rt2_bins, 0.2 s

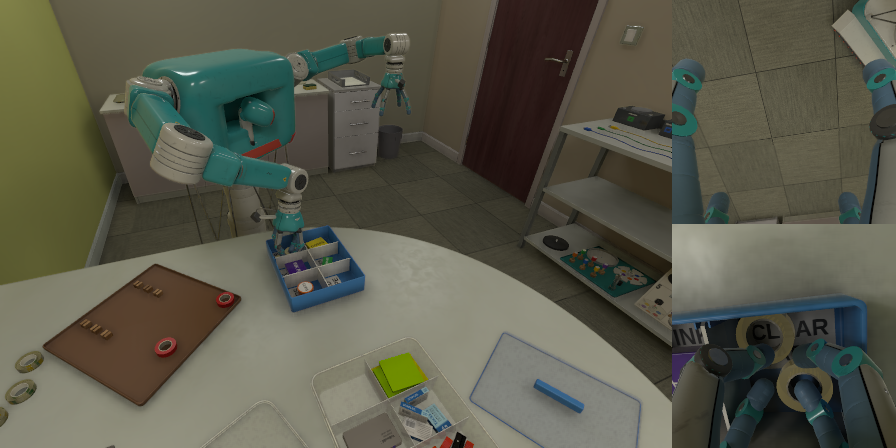R 389 -188 29, 1 -20 -98, -9 98 -20, 25, tips 0 -18 123, 17 0 123, 0 20 123, -19 0 123. L 364 455 275, 0 0 -100, 0 -100 0, 126, tips 0 73 123, 73 0 123, 0 -73 123, -73 0 123. Base. Camera 937 -741 645, -47 68 -56, 82 57 0

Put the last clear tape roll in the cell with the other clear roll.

0 128 126 147 128 128 125 211 128 128 128 128 128 128 128 126 128 130 128 128 128 128 128 128 128 128 0 128 128 128 128 128 128 128 128 128 128 128 128 128 128 128
